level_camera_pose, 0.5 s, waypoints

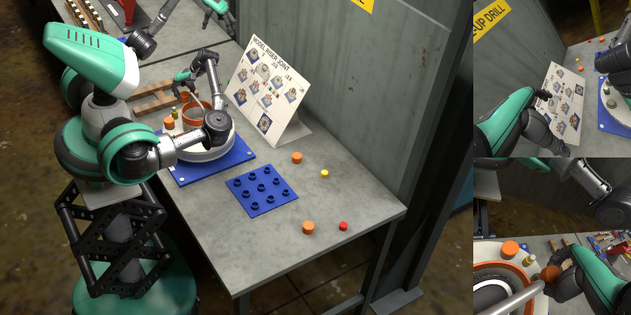R -209 1213 1585, 1 100 0, -94 1 35, 32, tips 15 24 124, 24 70 125, 7 72 125, -10 43 56, -22 42 51. L -76 1011 1743, -1 100 0, -94 -1 35, 96, tips 15 12 123, 23 -106 124, 7 -106 125, -10 -40 66, -22 -39 60. Base. Camera 2220, 0 70 72, 100 1 0
R448803646501600500406501535032t500500500i500500500m500500500r500500500l500500500 L481753686499600500406499535096t500500500i500500500m500500500r500500500l500500500 B500500500

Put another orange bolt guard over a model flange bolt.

R447806646501600501406501535017t500513497i499496499m499493498 Lt501500500
